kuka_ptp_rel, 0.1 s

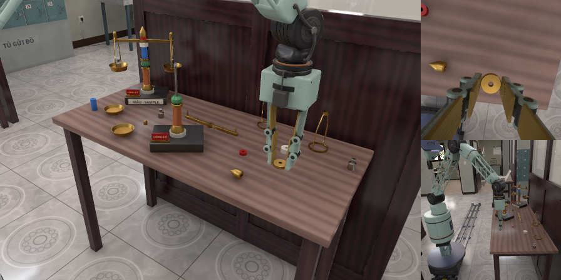R joints 38 38 97 -2 44 -28, 657 -504 881, 0 -3 -100, -16 -99 3, 37. Torso joints 11. Base. Camera -106 -638 1365, 79 35 -50, 42 -91 2

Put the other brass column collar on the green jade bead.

PTP_REL {A1 -1.46, A2 -1.30, A3 0.68, A4 -0.21, A5 0.41, A6 1.60}
GRIP(33.3)
